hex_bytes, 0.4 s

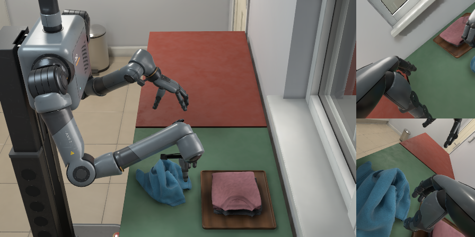R 11 1138 1272, -1 100 1, 2 -1 100, 50, tips 17 11 124, 26 78 125, 6 78 125, -15 79 121. L -46 1031 1533, 0 100 0, -100 0 2, 96, tips 17 13 122, 29 -106 123, 6 -107 125, -18 -107 121. Base. Camera 1224, -1 58 81, 100 1 0

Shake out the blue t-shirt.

7FD80891C80380C6A98F580182C8007FC7E38008007EE8008027F4800800800800800800800000800800800800800800800800800800800800800800800
